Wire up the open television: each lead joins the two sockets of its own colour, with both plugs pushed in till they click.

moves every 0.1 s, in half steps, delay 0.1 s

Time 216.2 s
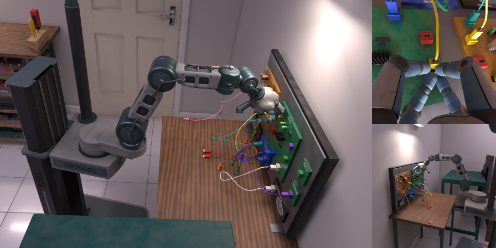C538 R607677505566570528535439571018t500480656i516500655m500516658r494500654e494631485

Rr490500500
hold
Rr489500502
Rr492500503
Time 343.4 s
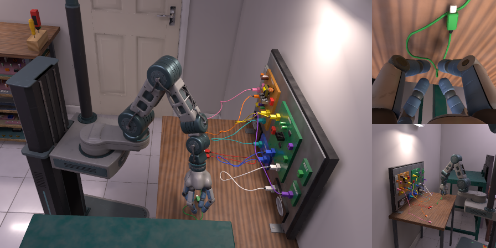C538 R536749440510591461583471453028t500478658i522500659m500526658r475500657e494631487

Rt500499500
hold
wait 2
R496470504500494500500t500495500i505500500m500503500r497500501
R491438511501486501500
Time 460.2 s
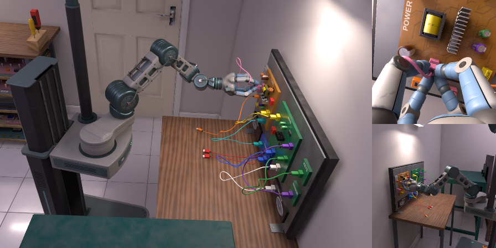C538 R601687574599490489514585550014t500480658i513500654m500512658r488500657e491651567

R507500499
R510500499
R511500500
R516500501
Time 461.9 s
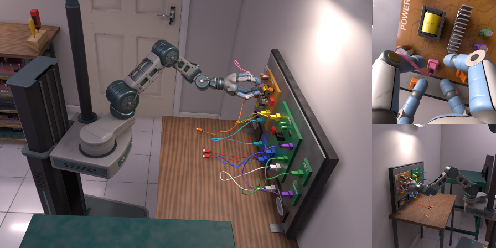C538 R603688574599490489514585550042t500468657i536500658m500529657r471500658e492652566

R462498499501500501500t500514495i476500490m500475490r523500490
R445498498501498504500t500522490i465500481m500463480r536500480
R435496500500496506500t500520490i470500482m500468481r531500481
R426498500500494511500t500509496i487500494m500486493r513500493
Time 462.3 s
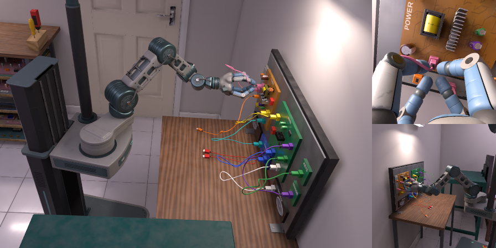C538 R596688574599491490512585551012t500480652i514500650m500511650r490500650e487649567

R422498501500492514500t500498503i500500502m500495499r504500499e429450483
R421498503500492517500t500494505i504500504m500499502r499500502
R421496503500492517500t500494505i506500505m500501503r498500503
R428498501501492516500t500486505i519500507m500518506r479500507
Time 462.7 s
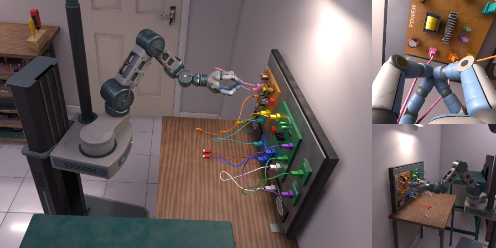C538 R580687575600500496502586551008t500484652i511500650m500512651r490500651e474639564

R439498501501494513500i517500506r476500507
R462498501500496508500t500492502r476500505
Rr492500501
Rr501500500
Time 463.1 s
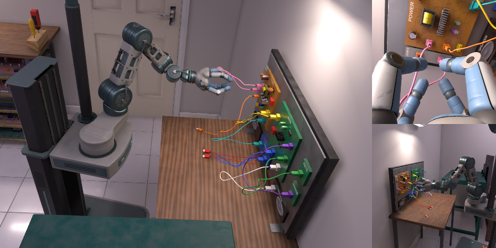C538 R567687575600509501492586551037t500471657i527500657m500527657r469500658e462632558

hold
hold
hold
R484502496507500513500
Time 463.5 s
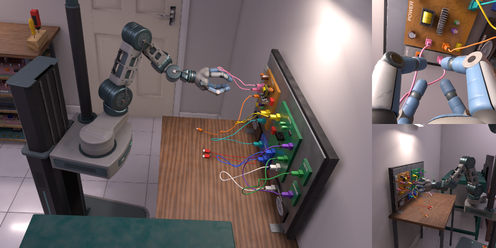C538 R567687575600510501491586551039t500471657i529500657m500529657r470500658e462632558

R466504491516502530500
R451504487520502542500
R446508489521500550500
R446514491523496554500
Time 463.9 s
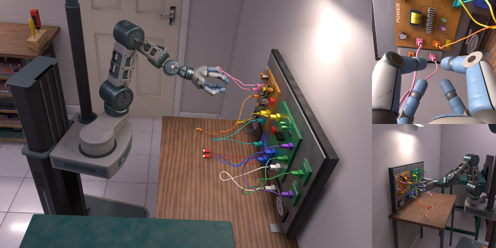C538 R561688574596527501478578558040t500471657i529500657m500529657r470500658e454627548

R449516491523494554500
R453520496521490555500e463502443
R458526500521486555500
R463532500518484552500
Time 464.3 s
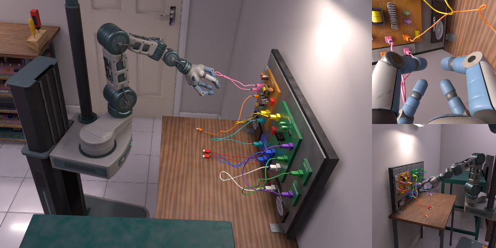C538 R550693573579560512449554567040t500471657i529500657m500529657r470500658e442625532

R469538500515480552500
R475542506517474551500
R477546508518470550500
R483552508517468548500
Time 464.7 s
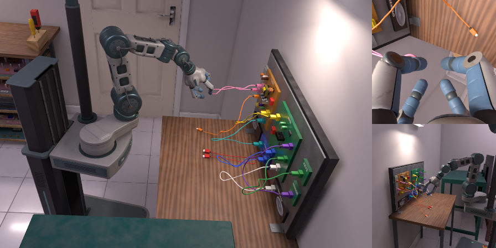C538 R542701574550582530425523563040t500471657i529500657m500529657r470500658e447625527

R486556511515466547500
R491560511515464544500
R494560511515462541500
R499564507514458537500
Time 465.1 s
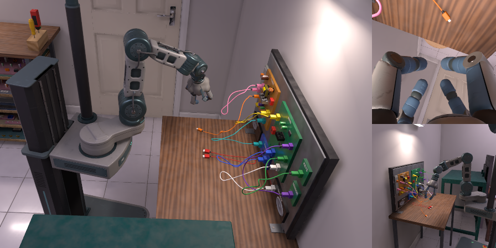C538 R537713577512588546410490543040t500471657i529500657m500529657r470500658e470625524

R503566506514454534500
R511570503513452530500
R517574497511450523500
R523580492510452516500
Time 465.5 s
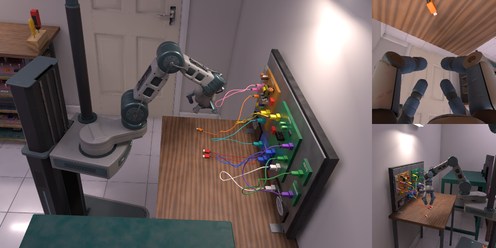C538 R536724579479583551407467515040t500471657i529500657m500529657r470500658e502636523

R527582484508456511500
R525574480507468507500
R520560480504480504500
R511532489
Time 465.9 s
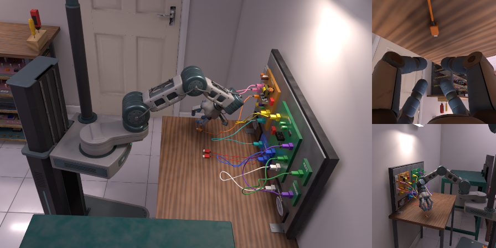C538 R541742576452576543412457479040t500471657i529500657m500529657r470500658e524660522

R506512497
hold
hold
R501498499500500500500
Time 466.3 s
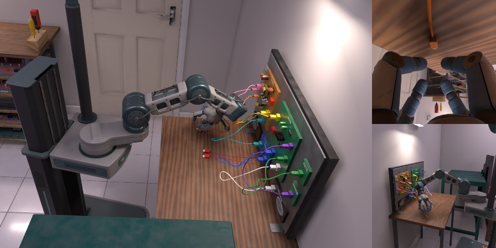C538 R542746574450576542414456475040t500471657i529500657m500529657r470500658e527667521

hold
R503510500
R507526499497500503500
R510536499
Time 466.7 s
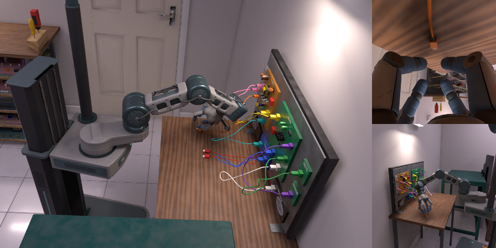C538 R542747574450576542414456475040t500471657i529500657m500529657r470500658e528667521

R508538497497500503500
R503532500
R501526499
R501518499
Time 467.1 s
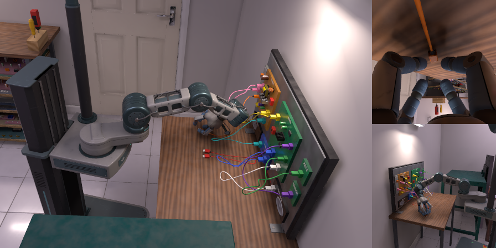C538 R544754574448575540415454476040t500471657i529500657m500529657r470500658e531676521

hold
R501502501
hold
Rt500499501
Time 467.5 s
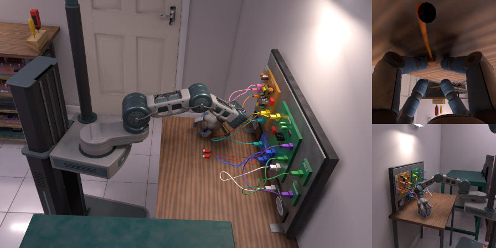C538 R544756573448575540415454476039t500471657i529500657m500529657r470500658e531677522

Ri502500501
Rt500498501
hold
Rt500497501
R503500500
R507498499i503500501
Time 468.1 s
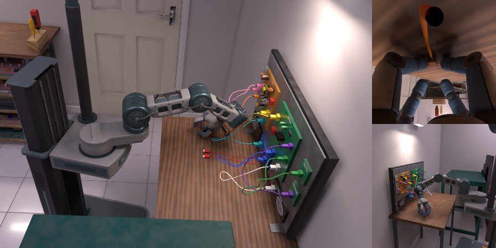C538 R544756573448575540414454476039t500472657i528500657m500529657r470500658e531677522

R508498497t500497501i503500501e514540489
R504500496i501500501e516544484
Re509524489
hold
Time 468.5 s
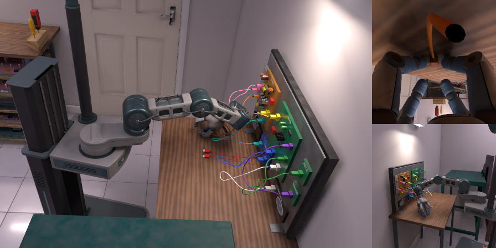C538 R545756573448576540414454476040t500470658i530500658m500529657r470500658e532683520

hold
Rt500499500i501500500
hold
R500504500t500506500i494500500m500490500r506500500
R501506499497502500500t500511500e500494508
R501508499t500505500i494500500m500495500r506500500e499492510
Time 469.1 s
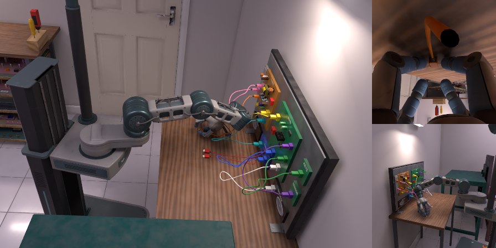C538 R545756573448575540414454476038t500471658i529500658m500528657r471500658e533684519

R499508501t500506500i494500500m500496500r506500500e501496504
Rt500505498i492500497m500492497r510500497e501496501
R501506499t500514493i480500489m500478488r522500488
R501506501t500521488i469500481m500469480r531500480
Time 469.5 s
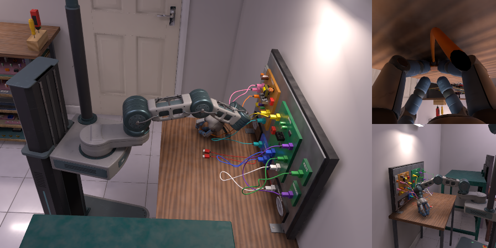C538 R545757573448576540414454477023t500479657i521500657m500521657r478500658e532682520

R500506500t500516491i475500485m500480487r520500487
Rt500514492i478500487m500488492r512500492
R500506500t500513493i479500488m500488493r512500493
Rt500514493i478500488
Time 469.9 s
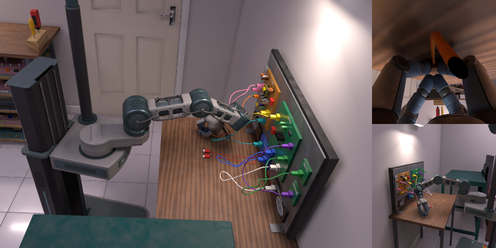C538 R545758573449576540414454477007t500482656i519500656m500508651r490500652e532682520

Rt500515492i476500486m500485491r515500491
Rt500516492m500485490r516500490
R500508500
hold
hold
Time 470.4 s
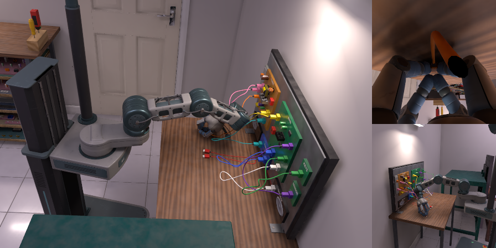C538 R545758573449576540414454477007t500482656i518500656m500508652r490500652e532682520

Rt500515492r515500490
hold
hold
hold
Rt500514493m500512506r490500505
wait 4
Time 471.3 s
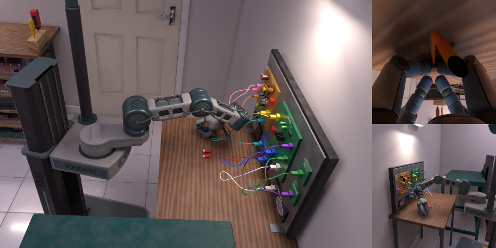C538 R545758573449576540414454477017t500482656i518500656m500518657r482500656e532682520

hold
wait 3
R493480504499502501500
R484450510497506500500
R476422510494512497500
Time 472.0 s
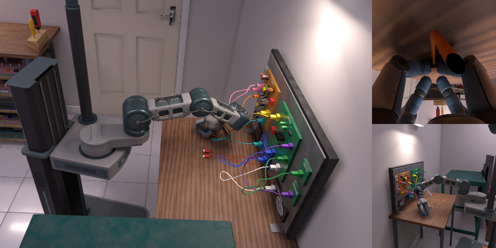C538 R545757573448576540414453478019t500481656i519500656m500520657r480500657e532680520

R470408504490518496500
R470402504486528494500
R469402503483536494500
R470404501480542494500
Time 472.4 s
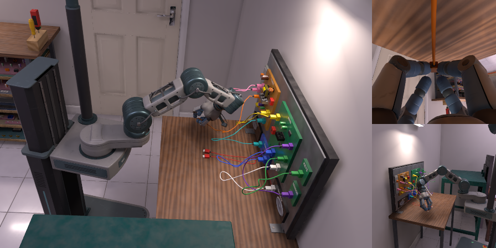C538 R540739575457580541411455493019t500481656i519500656m500520657r480500657e521654519

R476410501482544493500
R484418507484542493500
R490424510487540493500e425456487
R496432513489538494500
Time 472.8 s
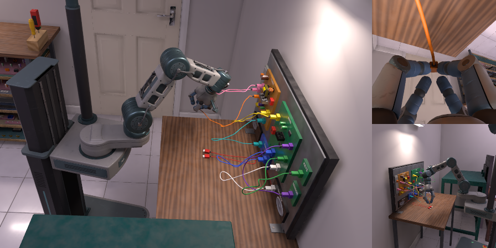C538 R535720575474587542412461526019t500481656i519500656m500520657r480500657e501636516

R499442510492534494500
R500466508494522497500
hold
R503500500
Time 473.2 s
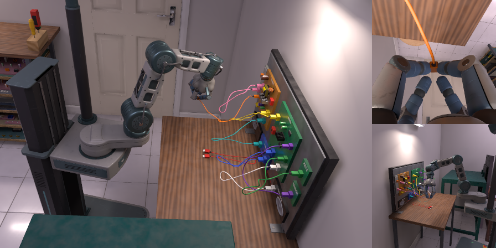C538 R535709578488590541419467549019t500481656i519500656m500520657r480500657e489630515

hold
hold
hold
hold
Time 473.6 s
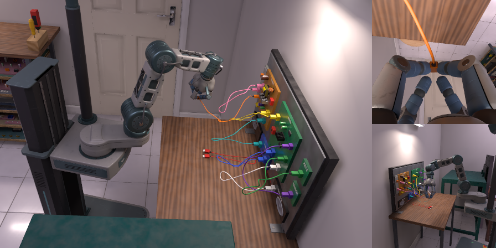C538 R535709578487590541420467550019t500481656i519500656m500520657r480500657e489631515

hold
hold
hold
hold
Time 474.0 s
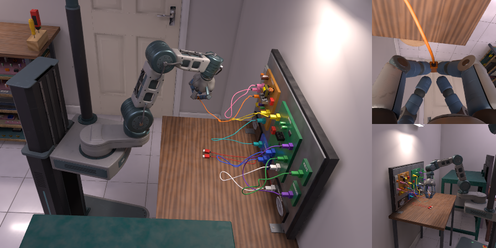C538 R535709578487590541420467549019t500481656i519500656m500520657r480500657e489631515

hold
hold
hold
R504476507499516496500
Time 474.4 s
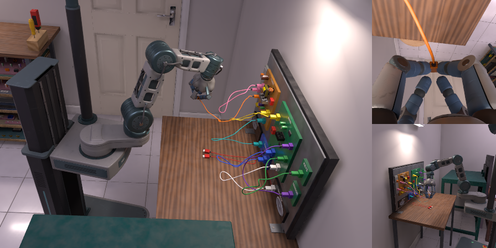C538 R535709578487590541420467549019t500481656i519500656m500520657r480500657e489631515

R508454514496532493500
R510442516494540492500
R516444516496544490500
R521448516499548490500
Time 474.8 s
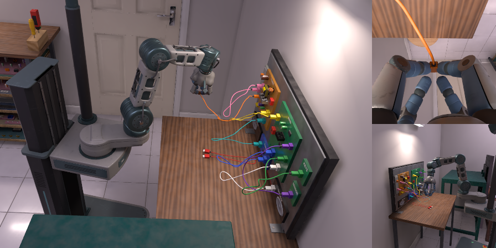C538 R537701580499592540429471564019t500481656i519500656m500520657r480500657e483629515

R524450513503552489500
R530456510504554487500
R534462509504552487500
R534470509507552487500
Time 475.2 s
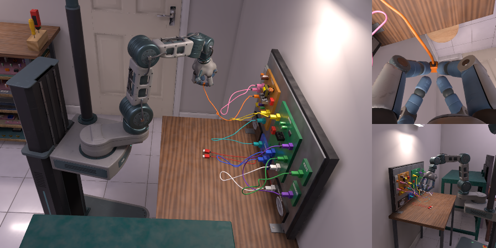C538 R543690582520590538455474586019t500481656i519500656m500520657r480500657e473627516

R537474506509552486500
R540478503510552484500
R542480503510552484500
R545484503511552486500
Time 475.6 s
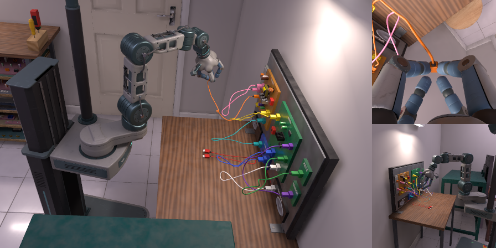C538 R551684584541585532487471595019t500481656i519500656m500520657r480500657e467627520

R551484503511552486500
R559486503513552484500
R569486504513550484500
R583488507513548484500
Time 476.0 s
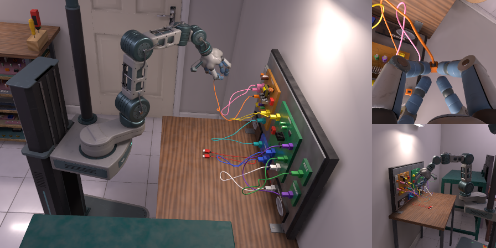C538 R562681584559578520519462590019t500481656i519500656m500520657r480500657e467627528

R596492506513544484500
R603496507513536487500
R602500506511526489500
R586502504509520492500
